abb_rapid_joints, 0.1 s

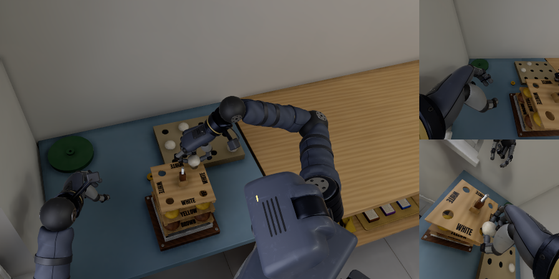R joints 62 61 -43 125 87 -79 7, 443 -187 221, -1 0 -100, 62 78 0, 21, tips 17 22 107, 17 71 108, 6 45 65, -10 42 58, -21 41 53. L joints 62 38 -39 107 75 -76 51, 547 79 270, -15 -57 -81, -97 26 0, 40, tips 15 -19 124, 24 -74 126, 6 -74 125, -10 -40 66, -21 -39 60. Torso joints 702. Base. Camera -2 390 1199, 36 -53 -77, -78 -63 7
T_ROB_R: MoveAbsJ [62.0,61.1,-43.4,124.9,87.1,-78.6,6.7], vmax, fine, tool0;
T_ROB_R: g_MoveTo 20.9;
T_ROB_R: Set_thumb [17.4,22.0,106.9];
T_ROB_R: Set_index [16.7,71.0,107.7];
T_ROB_R: Set_middle [6.3,44.9,64.9];
T_ROB_R: Set_ring [-9.9,42.0,58.1];
T_ROB_R: Set_little [-21.5,41.1,52.7];
T_ROB_L: MoveAbsJ [61.7,38.4,-38.5,106.9,74.6,-76.4,50.9], vmax, fine, tool0;
T_ROB_L: g_MoveTo 39.9;
T_ROB_L: Set_thumb [15.4,-19.1,124.0];
T_ROB_L: Set_index [23.7,-74.2,125.5];
T_ROB_L: Set_middle [6.3,-73.8,124.8];
T_ROB_L: Set_ring [-9.7,-40.4,66.3];
T_ROB_L: Set_little [-21.3,-39.0,59.7];
Set_torso [701.8];
Set_base [0.0,0.0,0.0];

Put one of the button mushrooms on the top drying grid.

T_ROB_R: MoveAbsJ [60.8,61.2,-43.8,125.3,86.0,-77.5,6.7], vmax, fine, tool0;
T_ROB_R: g_MoveTo 17.4;
T_ROB_R: Set_thumb [17.2,23.7,106.2];
T_ROB_R: Set_index [17.0,67.5,106.7];
T_ROB_R: Set_middle [6.3,44.9,65.0];
T_ROB_R: Set_ring [-10.0,42.0,58.1];
T_ROB_R: Set_little [-21.1,41.2,52.8];
T_ROB_L: g_MoveTo 40.0;
T_ROB_L: Set_thumb [15.5,-19.0,124.0];
T_ROB_L: Set_index [23.7,-74.4,125.5];
T_ROB_L: Set_middle [6.2,-73.8,124.8];
T_ROB_L: Set_ring [-9.7,-40.4,66.4];
T_ROB_L: Set_little [-20.9,-39.1,59.1];
